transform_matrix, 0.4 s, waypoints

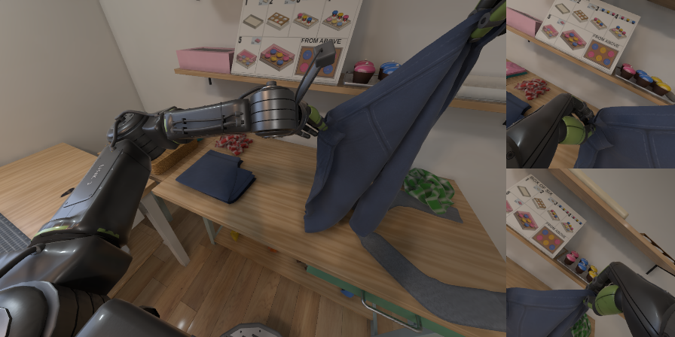R 509 -166 1406, 43 0 -90, 90 -1 43, 0, tips 15 40 125, 22 51 126, 5 51 126, -12 47 122, -28 49 109. L 530 -4 1214, 45 -72 -53, -85 -53 -1, 0, tips 13 -48 122, 21 -63 125, 4 -63 125, -13 -57 122, -28 -59 110. Base. Head 20 40. Camera 103 29 1407, 72 26 -65, 34 -94 0
right matrix: 0.008 0.903 0.430 0.509 1.000 -0.010 0.001 -0.166 0.005 0.430 -0.903 1.406; gripper: 0.000; thumb: 0.015 0.040 0.125; index: 0.022 0.051 0.126; middle: 0.005 0.051 0.126; ring: -0.012 0.047 0.122; little: -0.028 0.049 0.109
left matrix: 0.276 -0.848 0.453 0.530 -0.453 -0.530 -0.717 -0.004 0.848 -0.007 -0.530 1.214; gripper: 0.000; thumb: 0.013 -0.048 0.122; index: 0.021 -0.063 0.125; middle: 0.004 -0.063 0.125; ring: -0.013 -0.057 0.122; little: -0.028 -0.059 0.110
base: 0.000 0.000 0.000
head: 0.351 0.700

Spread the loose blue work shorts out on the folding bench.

right matrix: 0.008 0.903 0.430 0.509 1.000 -0.010 0.002 -0.166 0.006 0.430 -0.903 1.407; thumb: 0.019 0.075 0.107; index: 0.018 0.030 0.116; middle: 0.005 0.040 0.121
left matrix: 0.277 -0.848 0.452 0.529 -0.456 -0.530 -0.715 -0.003 0.846 -0.008 -0.533 1.213; thumb: 0.018 -0.066 0.113; index: 0.020 -0.050 0.121; middle: 0.005 -0.059 0.123; ring: -0.013 -0.062 0.122; little: -0.028 -0.063 0.110
